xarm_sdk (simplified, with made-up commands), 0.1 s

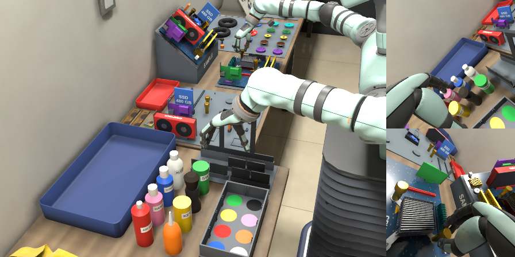R 603 -464 64, 0 0 -100, 69 72 0, 16, tips 13 25 104, 20 53 105, 6 54 105. L 425 406 234, -6 0 -100, -100 -1 6, 81, tips 13 10 103, 18 -89 104, 3 -90 105. Base. Camera 216 1151 841, 30 -76 -58, -94 -34 -4
right.set_servo_cartesian([602.5, -464.2, 63.6, -180.0, -0.1, 136.2])
right.set_gripper_position(170)
right.move_thumb(12.5, 24.8, 104.1)
right.move_index(20.5, 52.9, 105.0)
right.move_middle(5.6, 54.0, 104.7)
left.set_servo_cartesian([424.6, 406.1, 234.0, 176.6, 0.0, -89.7])
left.set_gripper_position(850)
left.move_thumb(12.7, 10.3, 103.3)
left.move_index(17.8, -89.0, 104.3)
left.move_middle(3.4, -89.5, 105.3)
base.move(0.0, 0.0, 0.0)

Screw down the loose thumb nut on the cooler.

right.set_servo_cartesian([603.0, -462.9, 63.8, -180.0, -0.1, 146.4])
right.set_gripper_position(103)
right.move_thumb(12.5, 27.8, 104.1)
right.move_index(19.5, 49.8, 105.0)
right.move_middle(5.5, 49.9, 104.7)
left.set_servo_cartesian([425.0, 406.4, 233.7, 176.6, 0.0, -89.7])
base.move(0.0, 0.1, 0.0)
